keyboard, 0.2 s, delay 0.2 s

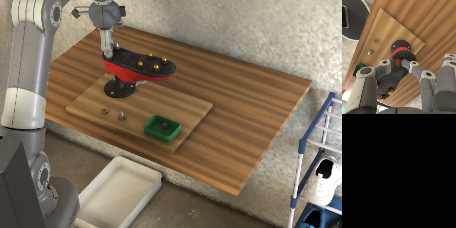R -237 1019 1571, 0 100 0, -1 0 100, 14, tips 0 -22 176, 30 119 162, 0 16 177, -30 123 158. Camera 1211, -2 64 77, 100 3 0

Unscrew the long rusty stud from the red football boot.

> q22 x14 thumb 0 2 -1 index 0 -5 4 middle 0 -2 -1 ring 0 -5 4
